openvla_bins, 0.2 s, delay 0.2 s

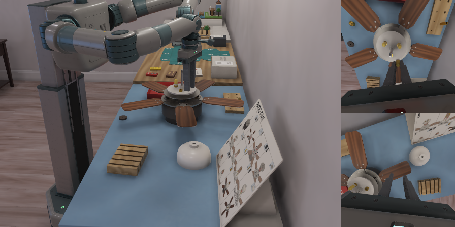R 79 -114 1431, 1 90 43, -49 38 -78, 35. L 78 -201 1612, 5 97 24, 99 -7 9, 14. Base. Camera 771, -1 -90 -43

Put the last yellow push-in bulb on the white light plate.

128 128 128 128 128 128 70 128 128 128 128 128 128 1 128 128 128
